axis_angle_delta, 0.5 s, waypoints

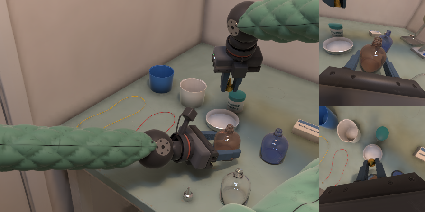R 761 -703 136, 25 -6 -97, -23 -97 0, 21. L 649 -657 40, 12 -96 -26, -99 -12 0, 62. Camera 37 -273 660, 77 -25 -59, -30 -95 3

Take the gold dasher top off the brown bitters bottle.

right position: 1.1 -0.5 -3.4; rotation: -0.15 -0.12 -0.98 1.3; gripper: 0.0
left position: 0.0 0.1 -0.9; rotation: -0.36 -0.69 0.63 0.1; gripper: 5.2
